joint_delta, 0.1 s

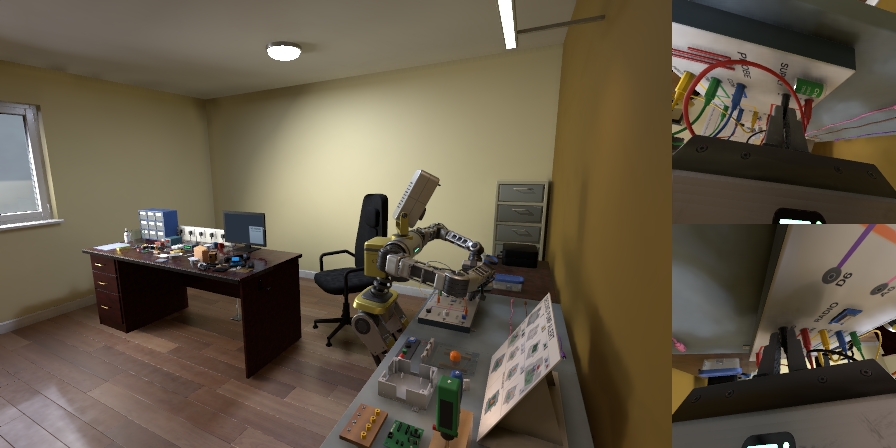R joints 82 20 -92 97 110 -59 -50, 354 85 54, -28 54 -79, -88 -48 -2, 11. L joints 84 85 -96 119 125 -61 -71, 336 227 67, -2 -69 -73, 100 -3 0, 6. Torso joints 322. Base. Camera 503 -1554 671, -46 87 -17, 89 46 -2

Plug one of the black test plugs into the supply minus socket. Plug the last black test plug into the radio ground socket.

R500498501497503497498489 L489493492494486510496494 B500500500
